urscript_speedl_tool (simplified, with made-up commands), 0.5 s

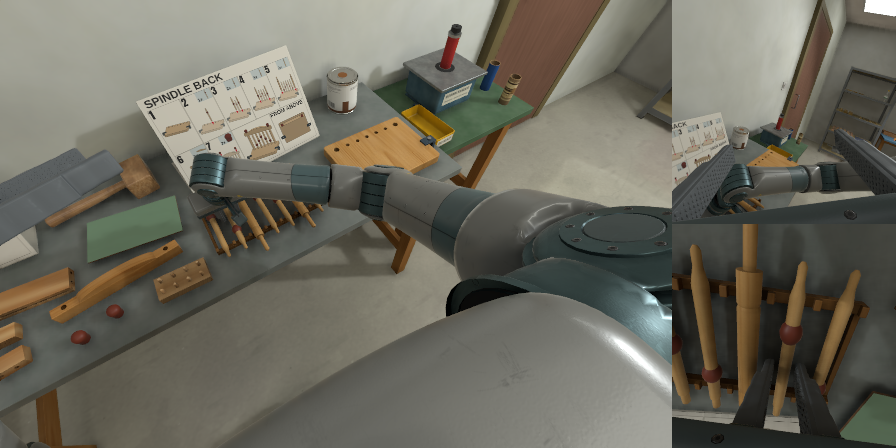R -290 684 498, -19 93 32, -85 0 -52, 26. L -278 250 252, 58 7 81, 75 -44 -50, 128. Base. Camera 707, 0 83 56, 100 0 0

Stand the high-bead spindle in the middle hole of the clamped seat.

right: speedl(in_tool([-0.010, -0.001, -0.024, -0.01, 0.00, 0.00]), a=5)
right: rq_move(254)
left: speedl(in_tool([0.000, 0.000, 0.000, 0.00, 0.00, 0.00]), a=5)
left: rq_move(0)
set_base([0.000, 0.000, 0.000])
